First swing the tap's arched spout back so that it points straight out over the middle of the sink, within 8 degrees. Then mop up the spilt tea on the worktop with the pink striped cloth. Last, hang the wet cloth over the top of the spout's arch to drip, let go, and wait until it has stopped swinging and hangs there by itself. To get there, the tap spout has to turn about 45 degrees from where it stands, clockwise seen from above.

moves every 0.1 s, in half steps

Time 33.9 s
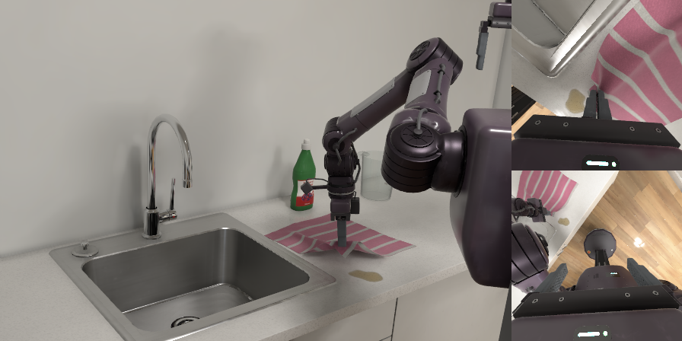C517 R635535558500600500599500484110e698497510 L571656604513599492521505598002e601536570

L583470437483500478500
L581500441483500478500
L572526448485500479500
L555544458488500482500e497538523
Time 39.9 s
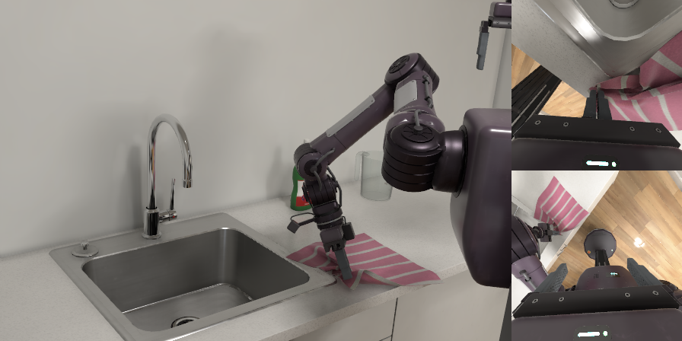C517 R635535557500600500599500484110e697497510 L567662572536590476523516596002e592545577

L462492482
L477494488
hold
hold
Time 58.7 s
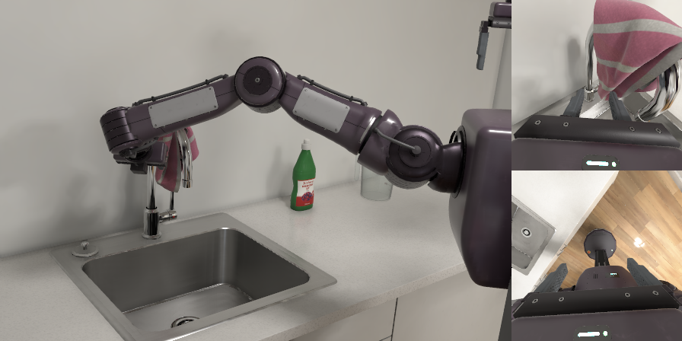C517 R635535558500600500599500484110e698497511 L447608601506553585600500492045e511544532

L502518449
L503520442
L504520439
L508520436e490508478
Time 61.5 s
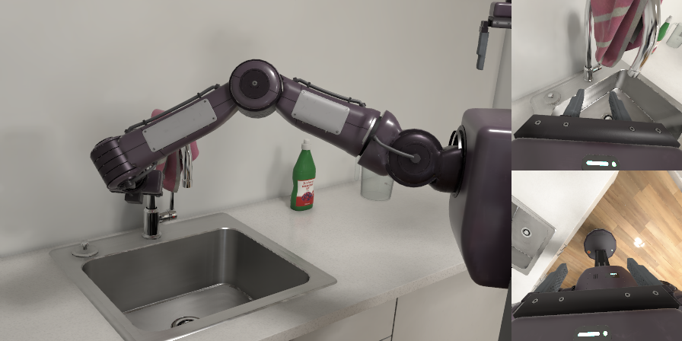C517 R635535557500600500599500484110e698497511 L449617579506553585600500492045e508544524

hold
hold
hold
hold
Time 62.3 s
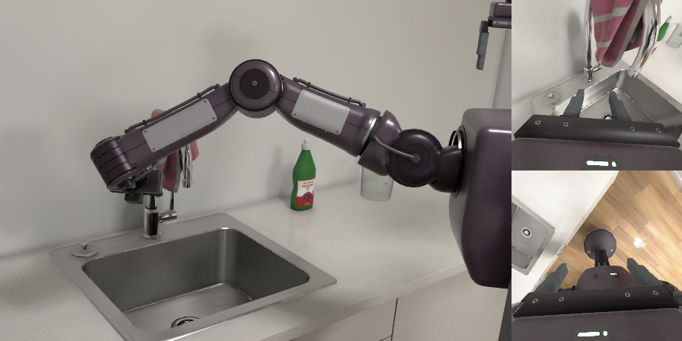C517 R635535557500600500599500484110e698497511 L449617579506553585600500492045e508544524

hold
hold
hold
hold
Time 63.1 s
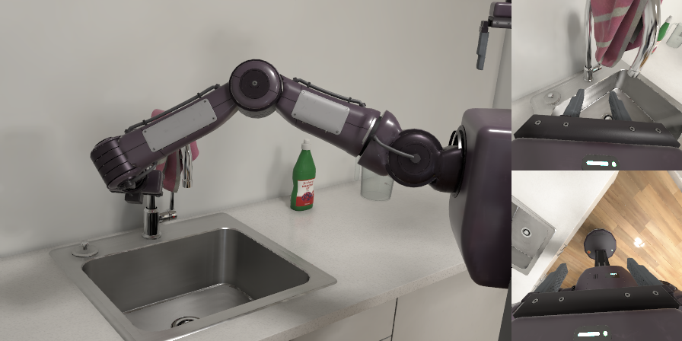C517 R635535557500600500599500484110e698497511 L449617579506553585600500492045e508544524

hold
hold
hold
hold
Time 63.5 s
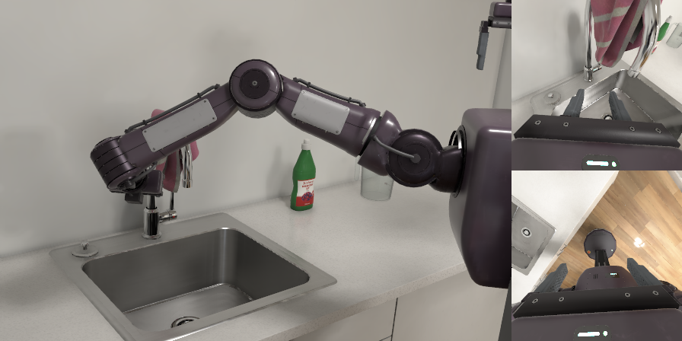C517 R635535557500600500599500484110e698497511 L449617579506553585600500492045e508544524

hold
hold
hold
hold
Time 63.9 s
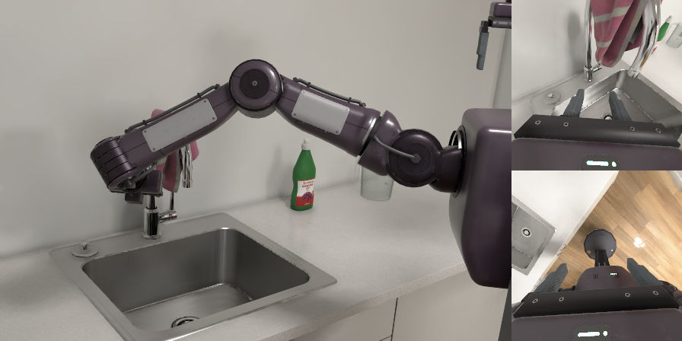C517 R635535557500600500599500484110e698497511 L449617579506553585600500492045e508544524

done
